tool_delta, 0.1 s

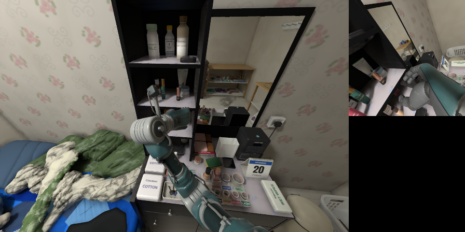R 10 267 429, -13 39 91, 99 1 13, 39, tips 15 20 124, 24 73 125, 7 74 125, -10 40 66, -22 39 60. Base. Head -15 34. Camera 978, 0 56 83, 100 0 0

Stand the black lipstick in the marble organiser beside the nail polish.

R534492499514502496499t500500500i500500500m500500500r500500499l500500500 B500500500
